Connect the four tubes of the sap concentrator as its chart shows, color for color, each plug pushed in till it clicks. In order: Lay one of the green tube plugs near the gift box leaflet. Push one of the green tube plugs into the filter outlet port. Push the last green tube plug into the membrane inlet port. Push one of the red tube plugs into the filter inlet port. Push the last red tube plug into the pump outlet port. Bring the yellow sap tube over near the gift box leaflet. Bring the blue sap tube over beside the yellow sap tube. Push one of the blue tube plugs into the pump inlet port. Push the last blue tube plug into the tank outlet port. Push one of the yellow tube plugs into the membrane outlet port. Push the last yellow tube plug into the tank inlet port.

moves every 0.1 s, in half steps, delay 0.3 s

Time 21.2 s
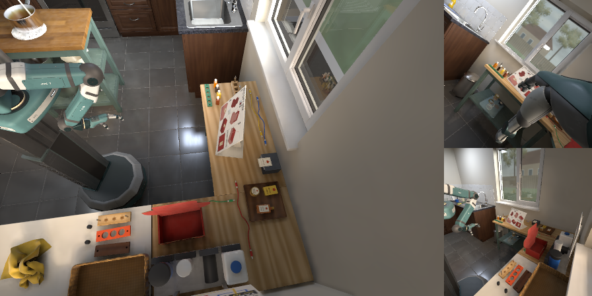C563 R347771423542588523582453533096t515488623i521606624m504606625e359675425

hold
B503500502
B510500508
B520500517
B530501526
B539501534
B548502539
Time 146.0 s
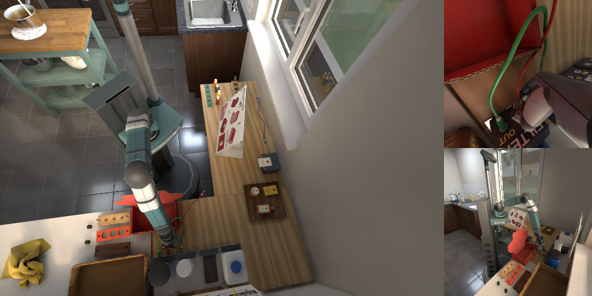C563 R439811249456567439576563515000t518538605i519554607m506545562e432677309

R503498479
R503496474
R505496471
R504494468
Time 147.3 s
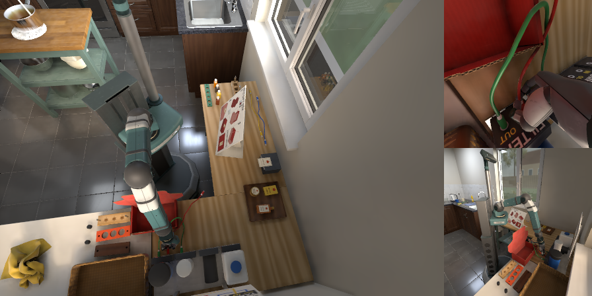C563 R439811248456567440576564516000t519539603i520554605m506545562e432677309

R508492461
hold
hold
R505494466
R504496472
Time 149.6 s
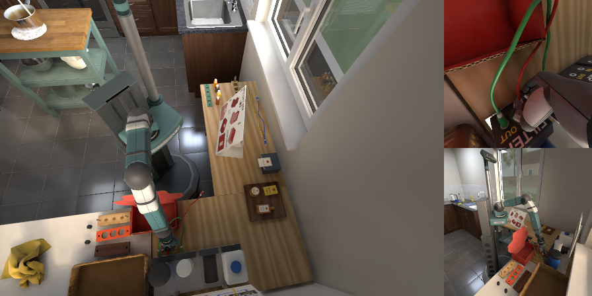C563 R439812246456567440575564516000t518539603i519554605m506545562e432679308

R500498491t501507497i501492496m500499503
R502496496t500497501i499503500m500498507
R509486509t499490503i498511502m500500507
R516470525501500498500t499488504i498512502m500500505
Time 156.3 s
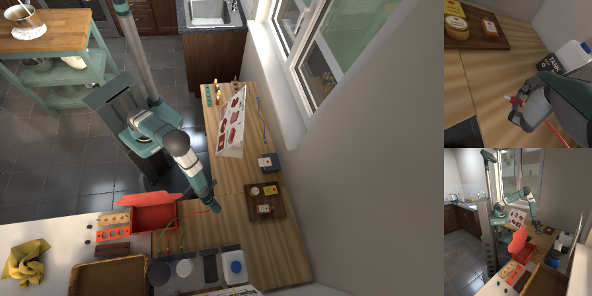C563 R504801301497597525553523418002t518534606i520557608m506545563e462663334

R490440426507564474500
R479436434507562472500
R468432441503562470500
R454428452502560467500
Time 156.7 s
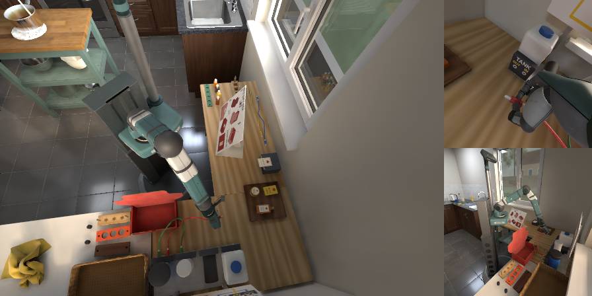C563 R507789284525592529513527405002t518534606i519557607m506545563e456658332

R443424459500560466500
R436422462500558463500
R433424463501558462500
R434426466501556462500
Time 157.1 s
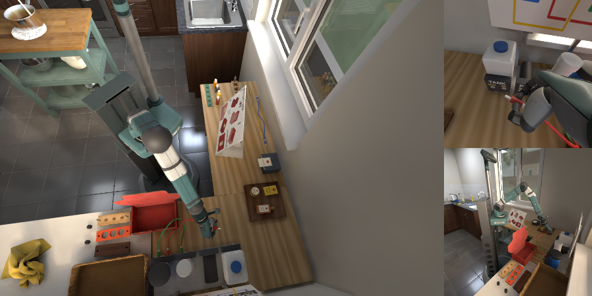C563 R501773271556582513476531408002t518534606i519557607m506545563e446649334

R436432467503556461500
R440454469511556463500
R449488472522552469500
R469538481536544484500t500508496i501491496
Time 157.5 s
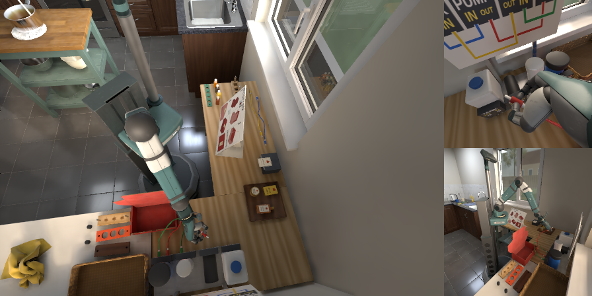C563 R488756263577562484450543424002t518534606i519557607m506545563e436640339

R489582491548534497500t500505497i501495497
R504602497551524507500t500504498i501496498
R510608503548516513500t500505497i501494497
R513610505542514512500t500506497i501493496
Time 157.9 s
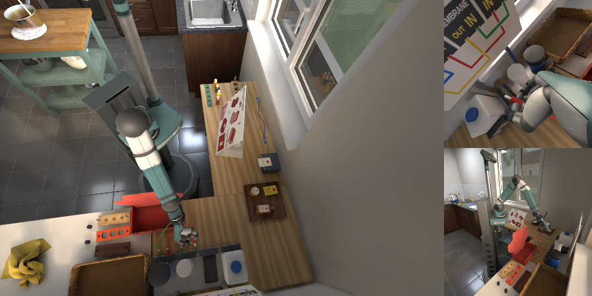C563 R480757257578553467438565457002t518534606i518557608m506545563e436643335

R518610505531512510500t501507496i502492495
R527608506516508504500t501508496i502491495
R533606507501504498500t501509495i502490495
R529598505494502494500t501510495
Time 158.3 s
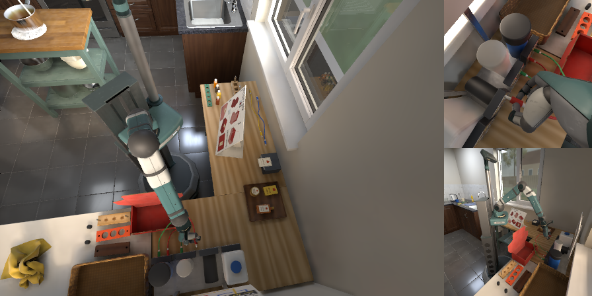C563 R482782258570568477429569488002t517534606i518557608m506545563e443659323

R522584501492500493500
R514564496493500496500
R507544492
R501522494t501508495i501491495
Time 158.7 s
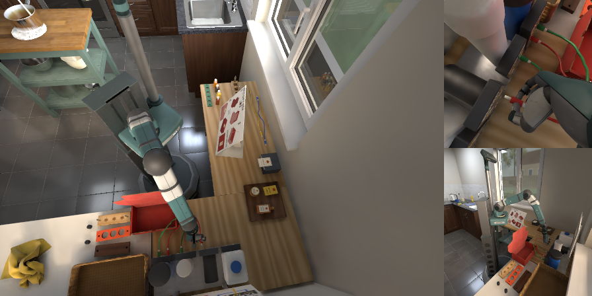C563 R489804259570568477429570492002t518534606i519557608m506545563e450676317

Rt501505497i501494497
Rt500504498i501496498
hold
hold
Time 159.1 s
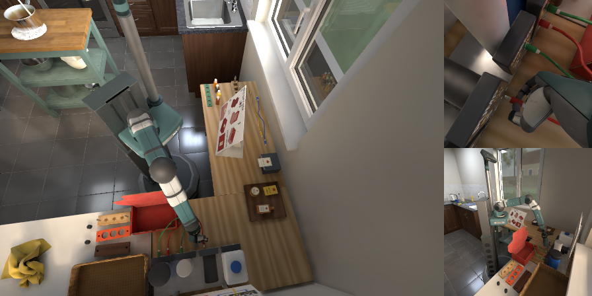C563 R490812258571566476430571490002t518534606i519557607m506545563e452681316

hold
hold
R500498496501506498500
R499498493502512496500
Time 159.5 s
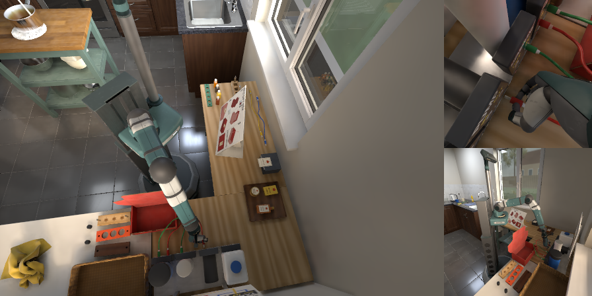C563 R490812258571566475430571490002t518534606i519557608m506545563e452681316

R500498491
R501498489
R501500489
R501500489500500500500
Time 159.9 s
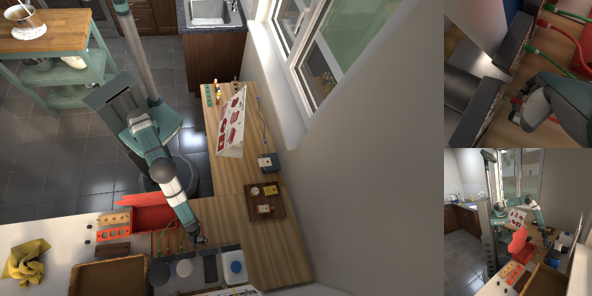C563 R490812257570565472431572495002t518534606i519557608m506545563e451681316

hold
R499500497
Rt501505497i501493497
R501500498t501504497i501494497
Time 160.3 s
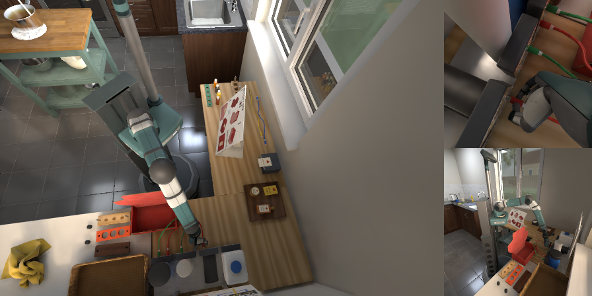C563 R490811255570566472431572495002t517534606i519557608m506545563e451682315

Rt501505497i501493497
Rt501506497i501492496
Rt501509495i502490494
R502500496t502512493i503487492
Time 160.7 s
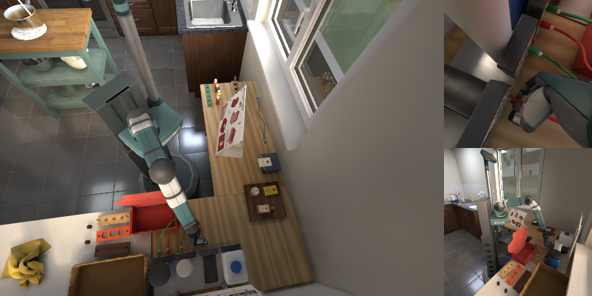C563 R490811255570566472431572495002t517534606i519557608m506545563e451682315

R504500493t502513493i503486492
R503500490t502514492
R504500489t502514493
hold
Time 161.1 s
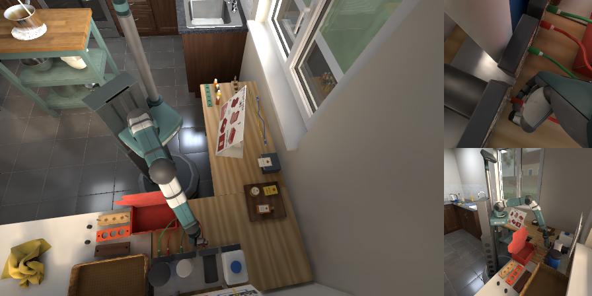C563 R490811254570566472431572495002t517534606i519557607m506545563e451683315

hold
hold
hold
Rt501507496i501492496
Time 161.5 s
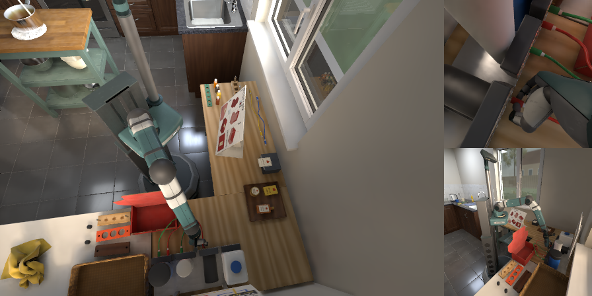C563 R490812253570566472431572495001t517534606i519557607m506545563e451683315

R502498496t499500500i500499500
R501498498t500498500i500502500
R501498503t500495500i499504500
R500498512t500495500i499504499
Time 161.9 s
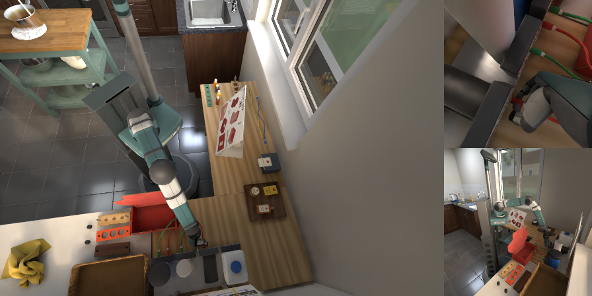C563 R490811253570566472431572495002t517534606i518557608m506545563e451683315

R500500521i500503500
R499500527t501500500i500503500m500499504
R501500523t501505500i500495500m500498512
R500502512t501505500i500495500m500499511
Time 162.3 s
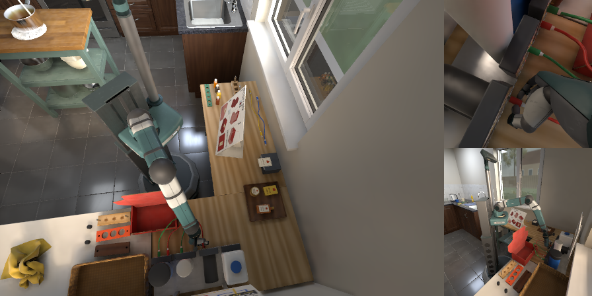C563 R490811255570565472431572495010t516529606i518562607m506545563e451682315

R501502503t501504500
R501502498t501503500i501495500
Rt500502500
R501500498t500502500i501495500
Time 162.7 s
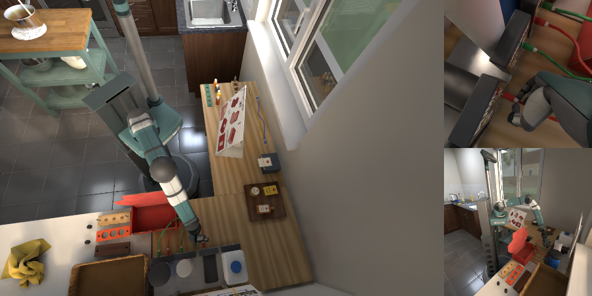C563 R490811258570565472431572495002t517533606i518558608m506543574e452681316

Rt500500499i500498499
Rt501506497i501493496m500500497
Rt501512494i502488493
Rt502513493i503487492m500500497
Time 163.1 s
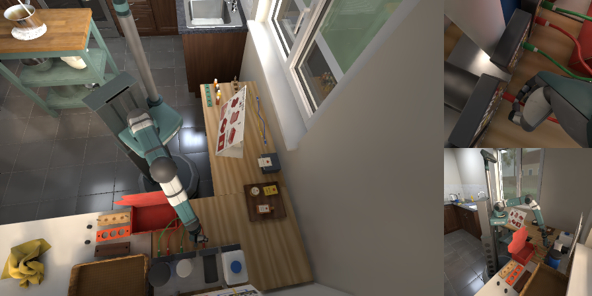C563 R490812258570565472431572495000t518535607i519555608m506544574e452681316

R499500497t501513493m500500497
R497500496t501513493i502487492m500500497
R499500493i503487492m500500497
R503498490m500500497
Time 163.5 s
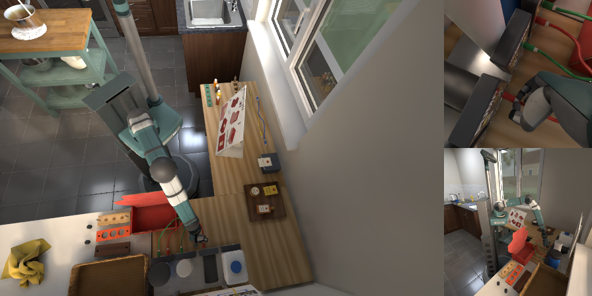C563 R490812258570565472431572495000t518536605i519554607m507544571e452681316

R505496487t502513493m500500497
R506496485
R508496482m500500497
R510494478
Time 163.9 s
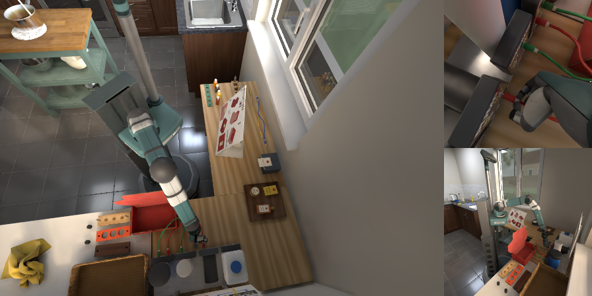C563 R490812258570566473431572495000t517537605i519554607m507544567e452681316

R510494478
R509494475m500501498
R509494475
R511494476
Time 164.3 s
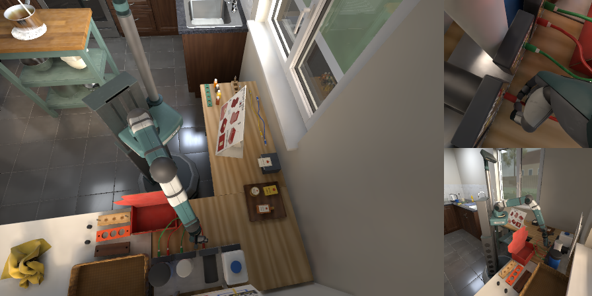C563 R491812257570566473431572495000t516537605i519554608m507544564e452682316

hold
hold
R513492473t504513494i503485491
R515492469t504513493
hold
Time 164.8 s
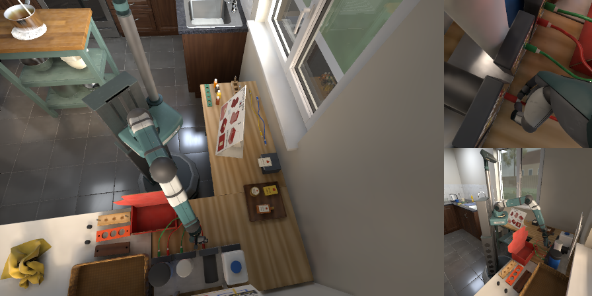C563 R491812257570566472431572496000t515537605i519555608m507545562e452682315

hold
R506492485
R501494494
R502494496t504507496i502490493m500499503
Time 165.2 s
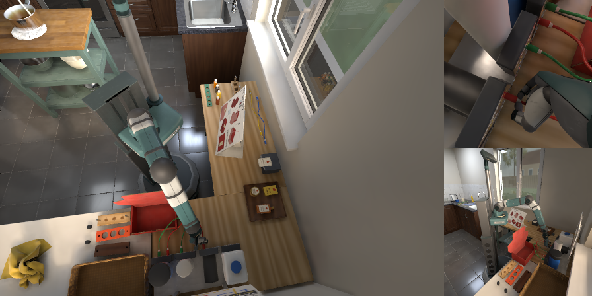C563 R491812256570566472431572496000t515538604i519555608m507545562e452683315

R500492500t503498500i500502498m500498507
R486480508t502491502i498511500m500499507
R472466521499498502500t501489503i498511500m500500506
R474446538499492502500i498509500m500500506
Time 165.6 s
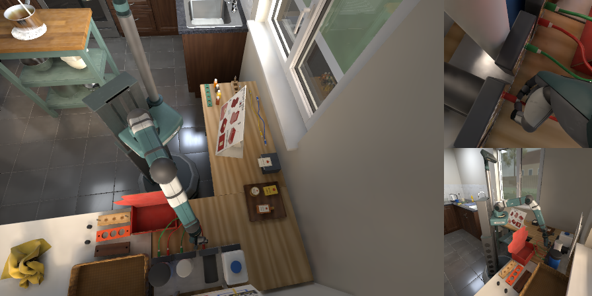C563 R491811256570565472431572495000t516537605i519556608m507544565e452682315

R490430547496486503500t500496500i499503500
R512418552493480501500t500499499
R529412555493474501500t500500499i500499500
R537412557490472501500
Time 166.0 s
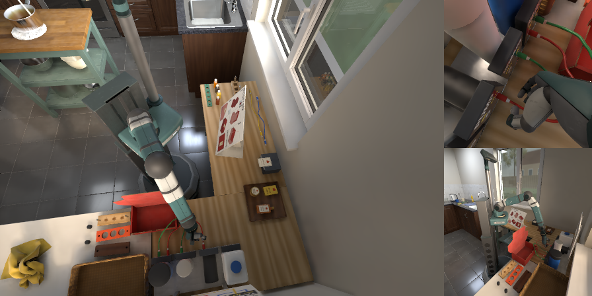C563 R486800263571566474431571490013t517527607i517567608m507543573e449669320

R540416561490472501500
R539420565490470501500
R540426572488468500500
R541434580488468498500
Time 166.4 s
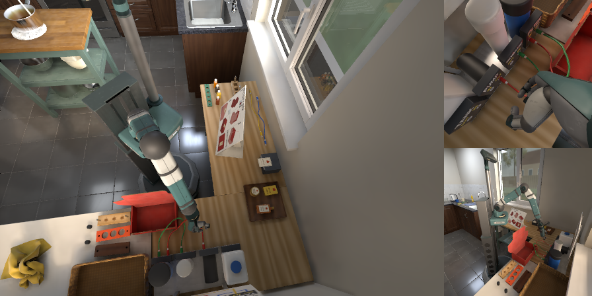C563 R493782276575564484434570472013t517527606i517567608m507543574e448652332

R541440587488468498500
R541446591488466498500
R540450593486466497500
R539452595486466497500
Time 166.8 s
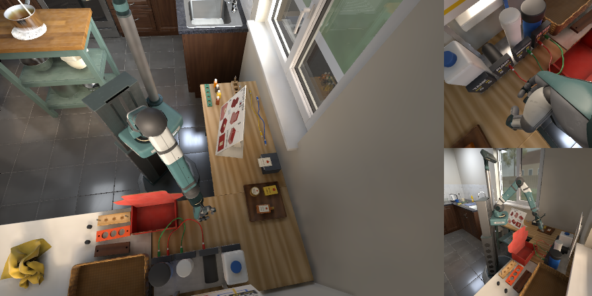C563 R501767292578563496444566450013t517527606i517567608m507543574e446640346

R538452596486466497500
R540452597487464495500
R540452597487464495500
R541452596487464495500
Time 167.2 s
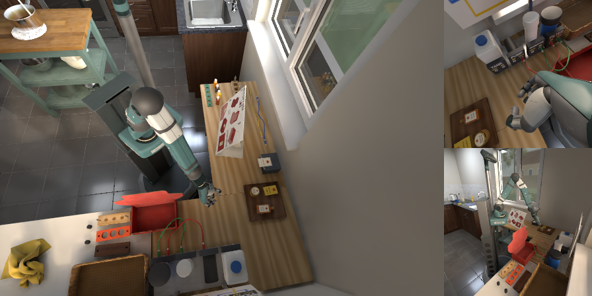C563 R508756313578561510461561431013t517527606i517567608m507543574e443632359

R541452596487462495500
R540450597485462494500
R540450597486462492500
R540452597486464492500
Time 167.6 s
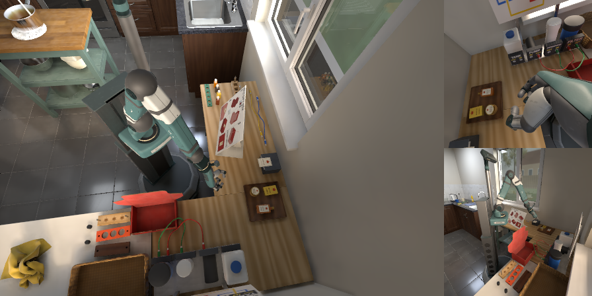C563 R516745333576561524484554417013t517527606i517567608m507543574e437627371

R541452596488464493500
R538456589488468493500
R532462579490472492500
R523472561492478493500
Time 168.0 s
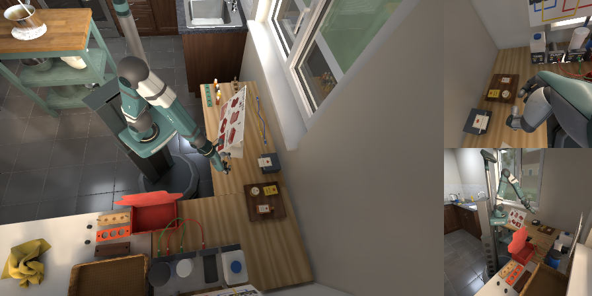C563 R523735353570560538510544411013t517527606i517567608m507543574e430623379

R518480542495484497500
R510490524
R503496511501498498500
hold
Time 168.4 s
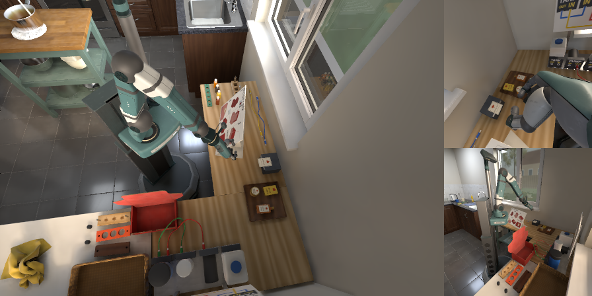C563 R528728366565561545526538411013t517527606i517567608m507543574e427623382

R502500501
hold
hold
E502500
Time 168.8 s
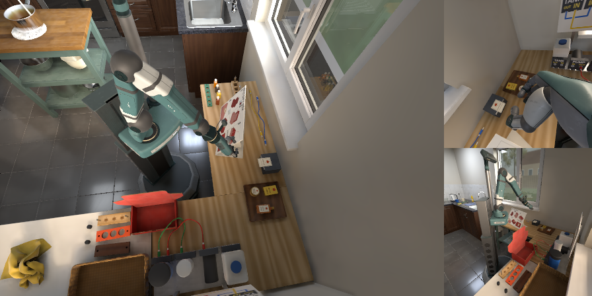C563 R528728367566560546527538412013t517527606i517567608m507543574e426622383

E514500
E539500
E571500
E602499
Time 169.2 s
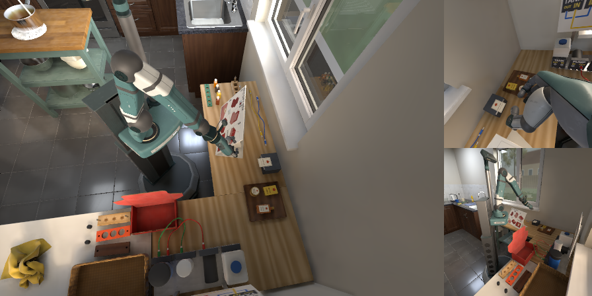C563 R529728367566560546527538412013t517527606i517567608m507543574e427623383

E628499
E646499
E655500
E654500
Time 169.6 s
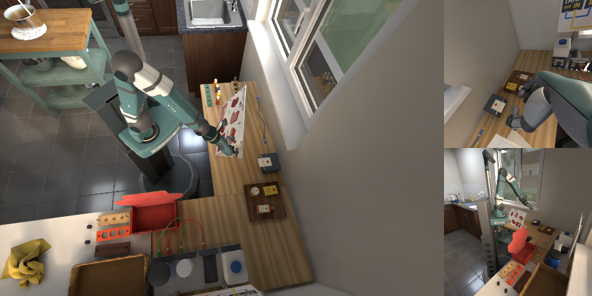C563 R529728367566560546527538412013t517527606i517567608m507543574e427623383

E643499
E623499
E594499
E560500
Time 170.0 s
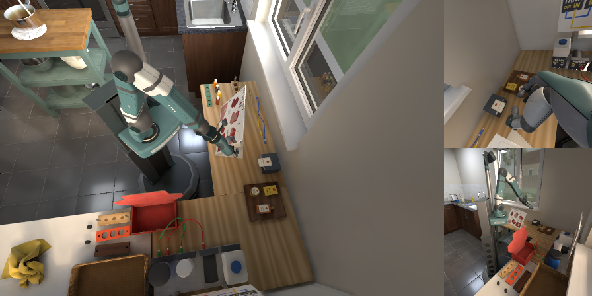C563 R529728367566560546527538412013t517527606i517567608m507543574e427623383

hold
hold
hold
hold
